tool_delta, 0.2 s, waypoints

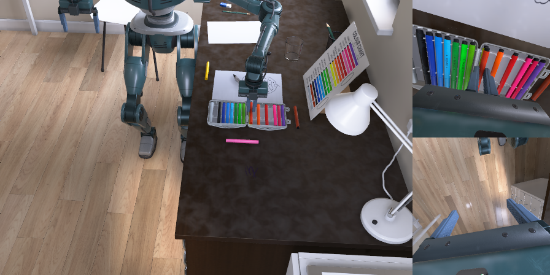R -464 873 1486, -1 100 1, 100 1 -6, 110. L 187 1155 1358, 0 100 -1, 100 0 -7, 11. Base. Camera 1937, 0 70 72, 100 -1 0

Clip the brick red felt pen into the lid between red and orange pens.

R499501500500500500500 L500502498501500500496 B500500500
